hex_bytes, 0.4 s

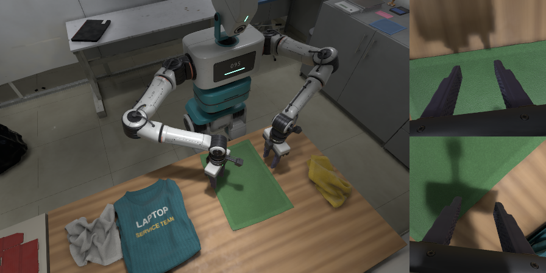R 30 938 500, 0 100 0, -52 0 -85, 54. L 276 938 598, 0 100 0, 38 0 -92, 54. Base. Camera 1835, -2 78 62, 100 3 0

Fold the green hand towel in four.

80280089C8027FB48093480080089F80080081D934800800800
